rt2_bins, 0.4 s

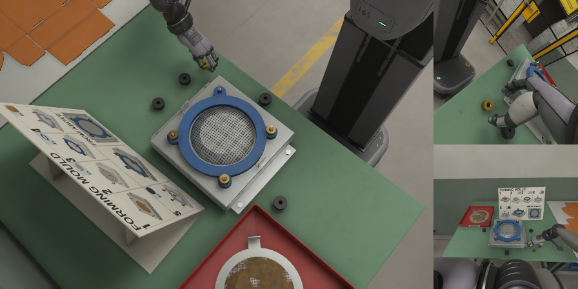R 335 -312 43, 0 0 -100, -1 100 0, 49, tips 13 8 104, 20 69 105, 6 70 105, -9 34 55. Base. Camera 768 176 991, -27 -29 -92, -68 74 -3

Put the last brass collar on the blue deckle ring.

0 127 128 127 128 128 128 101 128 128 128 128 128 128 128 128 128 128 128 128 128 128 128
